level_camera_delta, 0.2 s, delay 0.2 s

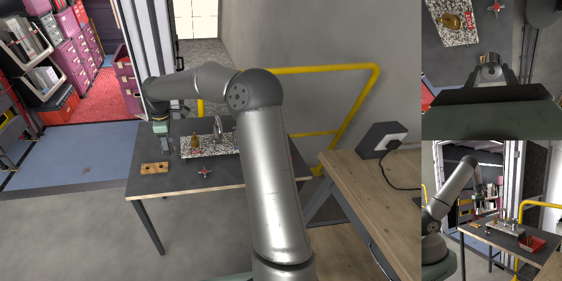R -170 536 546, 0 100 0, 10 0 -99, 50. Base. Head -8 44. Camera 736, 0 70 72, 100 0 0

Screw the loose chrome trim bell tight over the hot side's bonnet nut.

R547491560500400500490 B500500500
